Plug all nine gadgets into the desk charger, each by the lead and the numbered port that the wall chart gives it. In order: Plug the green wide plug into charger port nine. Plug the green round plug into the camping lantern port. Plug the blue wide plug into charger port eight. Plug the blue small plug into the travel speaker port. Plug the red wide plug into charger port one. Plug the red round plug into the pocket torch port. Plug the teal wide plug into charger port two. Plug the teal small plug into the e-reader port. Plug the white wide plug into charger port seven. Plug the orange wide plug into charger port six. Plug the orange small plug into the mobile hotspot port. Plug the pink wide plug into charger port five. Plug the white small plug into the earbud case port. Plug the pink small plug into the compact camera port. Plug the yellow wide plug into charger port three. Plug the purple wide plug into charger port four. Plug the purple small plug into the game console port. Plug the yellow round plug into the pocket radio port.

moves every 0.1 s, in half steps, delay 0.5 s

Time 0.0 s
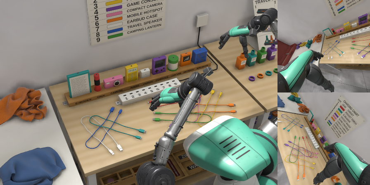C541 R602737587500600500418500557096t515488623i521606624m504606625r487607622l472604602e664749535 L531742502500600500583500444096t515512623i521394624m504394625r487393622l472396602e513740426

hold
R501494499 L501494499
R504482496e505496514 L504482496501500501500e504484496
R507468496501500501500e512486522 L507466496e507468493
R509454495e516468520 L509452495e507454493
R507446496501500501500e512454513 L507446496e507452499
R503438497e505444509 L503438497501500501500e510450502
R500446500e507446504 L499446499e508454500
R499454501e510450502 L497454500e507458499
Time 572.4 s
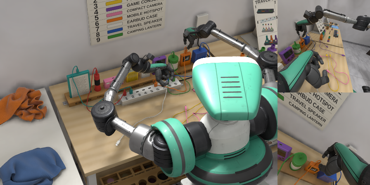C541 R565786667488598513465483592012t515528624i515566625m506543570r490540562l478539556e639748577 L539782587557571458441500419010t517471606i517435608m507457574r490460566l478461560e469757509

R516474452499500499500l500500501
R520466430497500497500
R519468406495498494500e566480477
R515476390492496491500e562480475
R509488377489496491500e550486478
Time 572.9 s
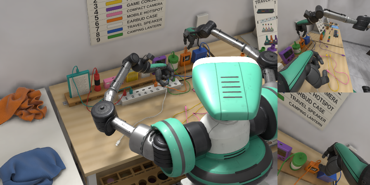C541 R565786666488598513465483592012t515528624i515566625m507543573r490540565l479539559e640748577 L539782587557570458441500419010t517471606i517435608m507457574r490460566l478461560e469757509

R503498374486496488500e537490482
R500504383486494488500
R499506400488494490500
R498504428490496493500
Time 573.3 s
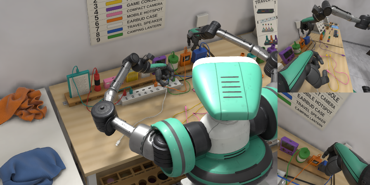C541 R569780653489599512465485592012t515528624i515565625m507543574r490540566l478539560e651746574 L540782587557570458441500419010t517471606i517435608m507457574r490460566l478461560e469757509

R499502452492498494500
R498500474
R499500490
hold
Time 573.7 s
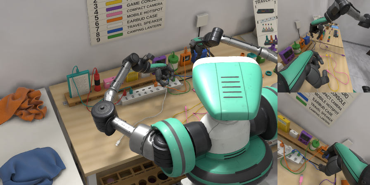C541 R570779628496600505461494592012t515528624i515565625m507543574r490540566l478539560e660744570 L539782587557570458441500419010t517471606i517435608m507457574r490460566l478461560e469757509

hold
Lt501501501i500499502
Lt501507509i498491511
Lt501521517i497476517
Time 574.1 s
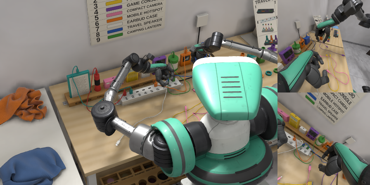C541 R570779617500600500460500592012t515528624i515565625m507543574r490540566l478539560e662743569 L539782587557570458441500419010t517471606i517435608m507457574r490460566l478461560e469757509

Lt500530516i498468513
Lt498530507i500475504
Lt497519500i501486498
Lt498510498i501494498
hold
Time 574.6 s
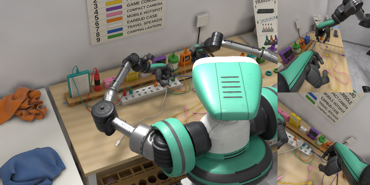C541 R570779617500600500460500592012t515528624i515565625m507543574r490540566l478539560e661743569 L539782587557571458441500419014t518473609i517432613m506457574r490460566l478461560e469757509

Lt499502499
hold
R503498500499498501500 L504500502501500501500t499491501i499505501
R506494500496494504500 L510502507504500507500t500485502i500510501
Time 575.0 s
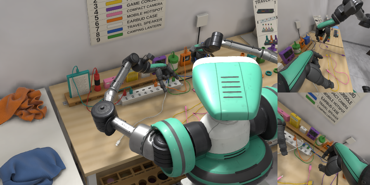C541 R570779617500600500460500591012t515528624i515565625m507543574r490540566l478539560e661743569 L539782587557571458441500419065t517508624i515397625m506457574r490460566l478461560e469757509

R511488500490486507500 L521508516509498513500t500484501i500510500
R520480501483478514500 L533512527515496522500t500487500i500506499e515476519
R528472504477470519500 L547518536520496530500t500489500i500508499e523466528
R532466505472464523500 L556522543524496538500t500487500i500511500e534460537
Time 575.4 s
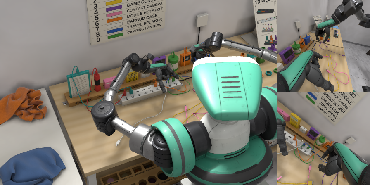C541 R570779617500600500460500591012t515528624i515565625m507543574r490540566l478539560e661743569 L539782587557571458441500419070t515512623i515397625m506457574r490460566l478461560e469757509

R534464504469458526500 L562526549527496541500t500488500i500511500e544462541
R534462504468456527500 L565526552530494541500t500490500i500512500e551458543
R534462504468456527500 L565530552530494541500t500492500i500512500e559458543
R532462505467458526500 L566532551528498539500t500501500i500503500e571462544
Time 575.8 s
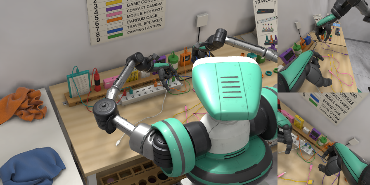C541 R572777617496600493451504587012t515528624i515565625m507543574r490540566l478539560e664744567 L543784591551577463442500418046t515494624i515410626m506457574r490460566l478461560e471755511

R531462504467458526500 L566536551526502536500t501493498i501508498m500500499r500500499l501500499
R531464504467456526500 L565544552520510528500t500498500i500504500m500500501r499500500l501500500
R528466504469458526500 L561552547516518518500t500497500i500504500m499500500
R525470504472462523500 L554554543510524510500t500493499i500508499m500500498r500500498l500500498
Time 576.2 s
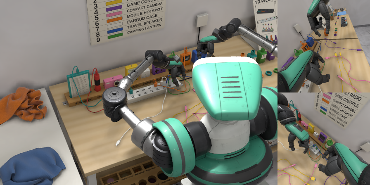C541 R579770617484594470429510569012t515528624i515565625m507543574r490540566l478539560e668745565 L554790601529593479445499417025t515480624i515423626m506457574r490460566l478461560e480747519

R520476501478470518500 L544548536506522503500t499500500i500501500m500499500r501500500l500500501e572556518
R513482499484480512500 L530536524503518500500t500501500i500498500m500500501r500500501l500500501e556548511
R507488499490488507500 L518524513501512499500t500503501i499496501
hold
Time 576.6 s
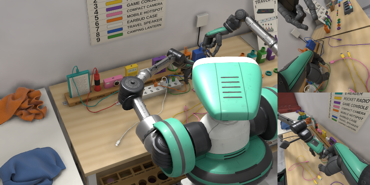C541 R585762617481581445410508543012t515528624i515565625m507543574r490540566l478539560e661746569 L566798612505600496443499418014t515474624i516433625m507457574r490460565l479461559e496743528

hold
hold
hold
L500506500
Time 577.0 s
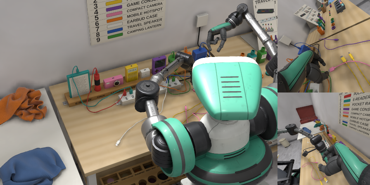C541 R589756617484569429403500522012t515528624i515565625m507543574r490540566l478539560e651746574 L575808619501600499432500427012t515473624i516435625m506456574r490460566l479461560e511752533

L500516500500502500500
L501528499
L501534499500502500500
L500540500501502501500
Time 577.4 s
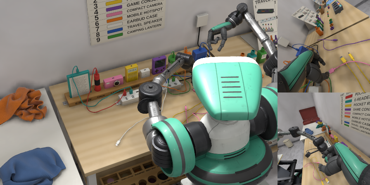C541 R590756617485567427402500520012t515528624i515565625m507543574r490540566l478539560e649746574 L576809620501600500430501429014t515474624i515433626m506457574r490460566l479461560e513754533

L500540500
L501534499500502500500
R501500499 L500524500
L500516500
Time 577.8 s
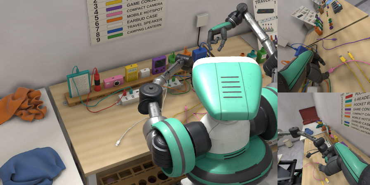C541 R590756617485567427402500520012t515528624i515565625m507543574r490540566l478539560e649746574 L576812620501600500429501429014t515474624i515433626m506457574r490460566l479461560e513755533

L500510500
hold
hold
hold
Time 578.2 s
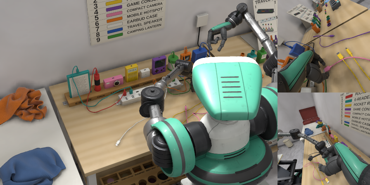C541 R590756617485567427402500520012t515528624i515565625m507543574r490540566l478539560e649746574 L576819620501600500428501430014t515474624i515433626m506457574r490460566l479461560e515760532

L500504500t500494500i500506500
L499502499
Lt500493500i501507500
Lt500495500i501508500
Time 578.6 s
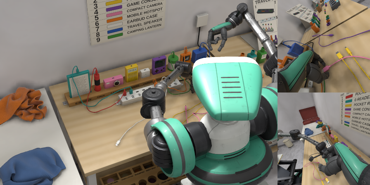C541 R590756617485567427402500520012t515528624i515565625m507543574r490540566l478539560e649746574 L577821620501600500428501430014t515474624i515433626m506457574r490460566l479461560e516761532

Lt500495500i501508500
Lt500499500i501506499
Lt500495498i501508497r500500499l500500499
Lt501490496i502512495m500500497r500500497l501500497
Lt501486495i502513495
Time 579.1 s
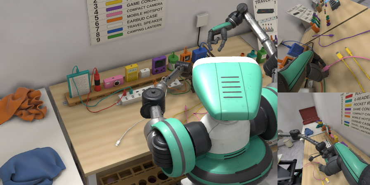C541 R590756617485567427402500520012t515528624i515565625m507543574r490540566l478539560e649746574 L577821620501600500428501430007t515468625i515437626m506457574r490460566l479461560e516761532

Lm500500497r500500497l501499497
Lt501488496m500500497r500500497l501500497
L499498499m500500497l501500498
L499494499m500500497r500500497l500500498
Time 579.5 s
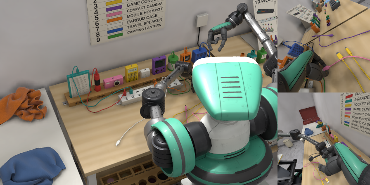C541 R590756617485567427402500520012t515528624i515565625m507543574r490540566l478539560e649746574 L577821620501600500428501430004t515468625i515440626m506457574r490460566l478461560e516761532

L499480501
R499498499 L499464501500498500500m500500497r500499497l500500498
R493498493 L497446497499496499500
R485500487 L493436493497492494500m500500497r500499498l500499498e467462500
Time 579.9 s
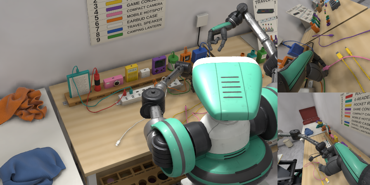C541 R590756617485567427402500520012t515528624i515565625m507543574r490540566l478539560e649746574 L577821620501600500428501430003t515466624i516441626m506456571r490460562l479460556e516761532

R474502478 L485432487495482488500
R463504469e517504495 L478436479492470483500t502489497m500499497r500499499
R452504460 L470446471488460478500
R446504454 L463454466485454473500r500499499l500499499
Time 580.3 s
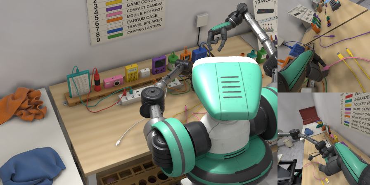C541 R590756617485567427402500520012t515528624i515565625m507543574r490540566l478539560e649746574 L576817620501600500428501430003t515467624i516441626m506456567r490460559l479460554e515759532

R442506453500500500500 L460460463484450468500
R442504453 L459462462483448470500
R441506451 L460466460479452468500t501487496r499499499e432478462
R444504451 L459470462474458467500e439486461
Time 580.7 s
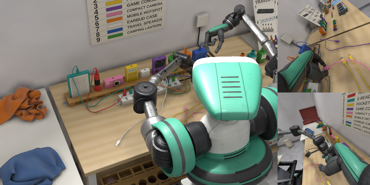C541 R585756613485567427402500520012t515528624i515565625m507543574r490540566l478539560e652747574 L574805618508600497438503422003t515467624i516441626m506456564r490459557l478459552e506752532

R444506451 L458476460469464463500
R442506453e494502503 L456482459465470462500
R442506453e493500504 L453492459462478459500
R445506456e490500504 L452494460459482456500
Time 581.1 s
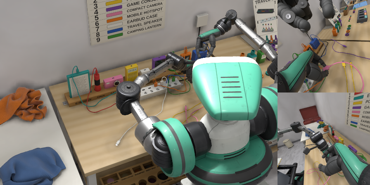C541 R574757604486567427402500519012t515528624i515565625m507543574r490540566l478539560e654749573 L567796610530595494469504405004t515467624i516441626m506455563r490458556l478458551e489747525

R453512462 L452496457458482457500
R460518469 L453496456458482457500
R468526478 L455498454456484456500
R476530486 L456498456458484455500t502488497r500499500
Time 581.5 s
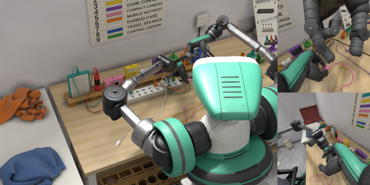C541 R562759594486567427402500519012t515528624i515565625m507543574r490540566l478539560e653750573 L560790602554583487494489401004t515467624i516441626m506455563r490457555l478458551e477746517

R479534492 L455498454459484456500
R482534492 L455498454459484456500
R485530492 L461496458463484460500e475522450
R486526494 L467498465469486466500
